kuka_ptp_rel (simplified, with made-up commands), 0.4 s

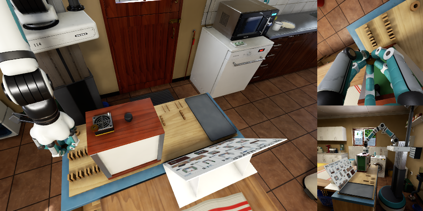R joints 7 40 98 -11 41 -83, 612 -105 272, 0 -13 -99, 9 99 -13, 18, tips 0 -16 147, 17 -5 147, 10 14 147, -10 14 147, -14 -5 146. Torso joints 987. Base. Camera 966 10 757, -51 39 -76, 57 82 4

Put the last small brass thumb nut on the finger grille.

PTP_REL {A1 -5.33, A2 -10.25, A3 7.57, A4 -4.69, A5 0.02, A6 -18.21}
GRIP(3.0)
